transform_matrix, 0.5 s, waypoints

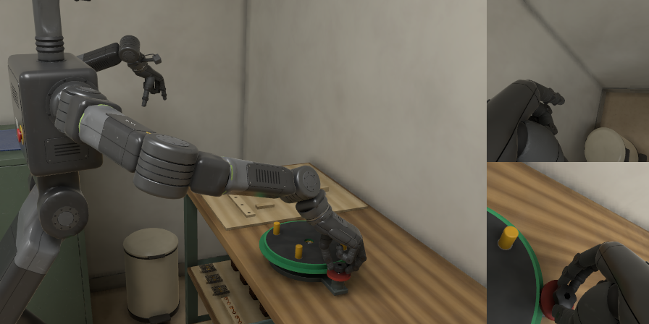R 466 -570 68, 0 0 -100, 85 -52 0, 20, tips 16 30 123, 24 64 124, 7 66 124, -10 40 60, -21 40 54. L 397 435 222, 0 0 -100, -84 -54 0, 72, tips 15 12 123, 16 -106 124, 6 -44 74, -10 -40 66, -21 -39 59. Base. Camera -197 -1320 668, 45 82 -35, 88 -48 3
right matrix: 0.521 0.854 -0.002 0.466 0.854 -0.521 0.002 -0.570 0.001 -0.003 -1.000 0.068; gripper: 0.020; thumb: 0.016 0.030 0.123; index: 0.024 0.064 0.124; middle: 0.007 0.066 0.124; ring: -0.010 0.040 0.060; little: -0.021 0.040 0.054
left matrix: 0.536 -0.844 0.002 0.397 -0.844 -0.536 0.001 0.435 0.000 -0.002 -1.000 0.222; gripper: 0.072; thumb: 0.015 0.012 0.123; index: 0.016 -0.106 0.124; middle: 0.006 -0.044 0.074; ring: -0.010 -0.040 0.066; little: -0.021 -0.039 0.059
base: 0.000 0.000 0.000

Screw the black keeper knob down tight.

right matrix: 0.999 -0.043 0.000 0.468 -0.043 -0.999 0.005 -0.571 -0.001 -0.005 -1.000 0.068; gripper: 0.005; thumb: 0.019 0.061 0.110; index: 0.022 0.052 0.120; middle: 0.006 0.051 0.118; ring: -0.010 0.042 0.056; little: -0.021 0.041 0.052
left matrix: 0.536 -0.844 0.001 0.398 -0.844 -0.536 0.000 0.435 0.000 -0.001 -1.000 0.222; thumb: 0.015 0.013 0.123; index: 0.015 -0.106 0.123
